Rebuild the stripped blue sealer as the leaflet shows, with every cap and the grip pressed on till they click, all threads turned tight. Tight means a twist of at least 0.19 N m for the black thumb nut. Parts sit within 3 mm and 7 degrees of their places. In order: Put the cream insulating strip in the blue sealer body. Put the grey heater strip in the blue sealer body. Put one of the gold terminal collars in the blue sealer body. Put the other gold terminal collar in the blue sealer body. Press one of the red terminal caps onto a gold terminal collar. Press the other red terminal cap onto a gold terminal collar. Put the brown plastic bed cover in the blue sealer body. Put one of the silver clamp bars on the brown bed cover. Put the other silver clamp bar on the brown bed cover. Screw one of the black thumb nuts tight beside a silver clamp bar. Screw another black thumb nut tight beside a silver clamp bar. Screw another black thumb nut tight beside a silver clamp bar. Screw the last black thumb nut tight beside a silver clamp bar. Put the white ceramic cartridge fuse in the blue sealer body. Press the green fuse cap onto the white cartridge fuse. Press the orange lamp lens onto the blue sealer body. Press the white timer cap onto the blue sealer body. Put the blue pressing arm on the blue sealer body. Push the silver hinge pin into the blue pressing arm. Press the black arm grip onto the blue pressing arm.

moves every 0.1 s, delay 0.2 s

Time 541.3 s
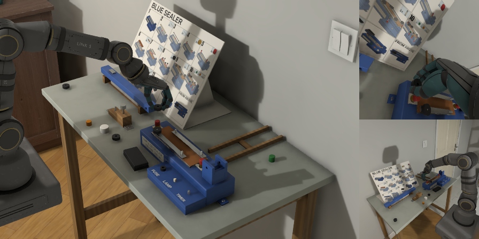C532 R488727618500600500599500517016t513525604i518553605m503555605e394656585

R543499448500494499500
R541499447499495499500t501516495i499489496m501493497
R537500445499496500500
R532501444500496500500
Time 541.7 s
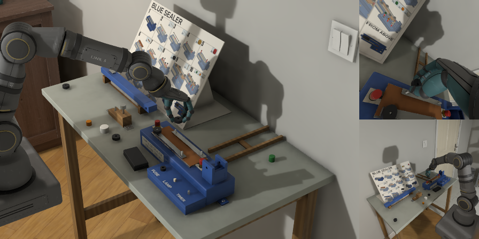C532 R502727603500600500597500524016t513525604i518553605m503555605e402659585

R526502448500495499500
R520504455500495499500
R512508469
R507510482
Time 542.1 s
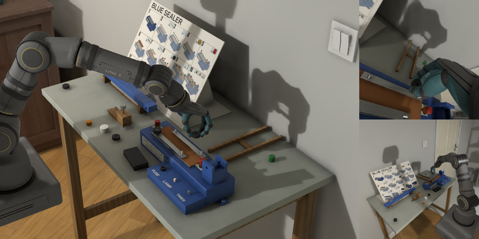C532 R513727585500600500596500529016t512525604i517552605m504555605e413663581

R503509492
hold
hold
hold
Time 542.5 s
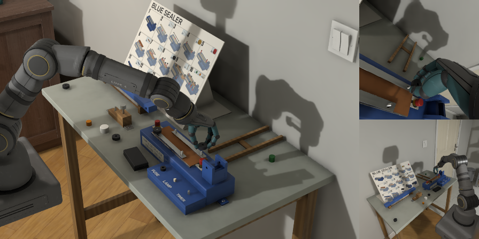C532 R517730576500600500595500532016t512525604i517552605m504555605e417666577

hold
hold
hold
R499499501
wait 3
